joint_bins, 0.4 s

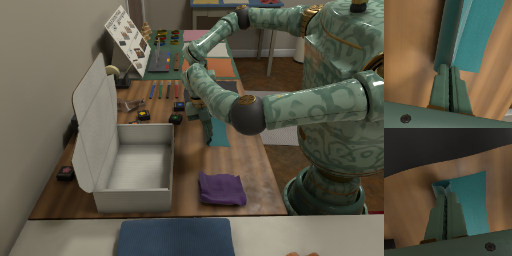R joints 92 51 -99 100 124 -102 -9, 455 -271 51, -23 0 -97, -97 1 23, 2. L joints 85 -1 -89 70 123 -111 16, 457 -52 52, -23 1 -97, -97 1 23, 2. Torso joints 267. Base. Camera 527 785 648, -1 -82 -57, -100 1 0

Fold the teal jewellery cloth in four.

120 108 129 86 138 123 108 0 120 110 133 74 130 122 95 0 128 128 128 128
